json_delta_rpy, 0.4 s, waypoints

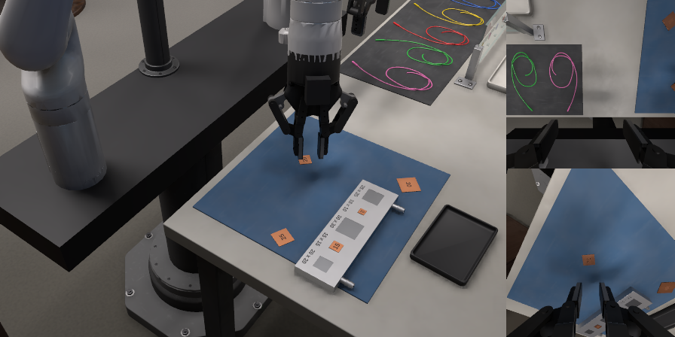R 412 -150 56, 16 -21 -97, 79 61 0, 25. L 373 103 145, 0 0 -100, 0 -100 0, 85. Camera 711 -723 604, -42 59 -69, 82 58 0

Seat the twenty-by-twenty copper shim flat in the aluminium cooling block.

{"right": {"position": {"x": -14.2, "y": 14.0, "z": -21.7}, "rotation": {"roll": 0.3, "pitch": 0.2, "yaw": 5.7}}, "left": {"position": {"x": 0.0, "y": 0.1, "z": 0.0}}}
